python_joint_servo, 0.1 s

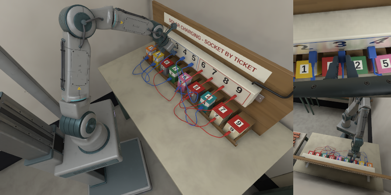R joints -59 32 -32 97 17 25 4, 597 339 201, 50 16 -85, 31 -95 0, 16. Torso joints 494. Base. Camera 314 -368 784, 7 60 -80, 96 -25 -10
arm.servo_j([-1.025, 0.558, -0.560, 1.684, 0.298, 0.443, 0.064])
arm.gripper.move(0.016)
torso.move(0.494)
base.move(0.000, 0.000, 0.000)

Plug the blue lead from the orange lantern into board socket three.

arm.servo_j([-1.003, 0.582, -0.547, 1.650, 0.306, 0.448, 0.056])
arm.gripper.move(0.000)
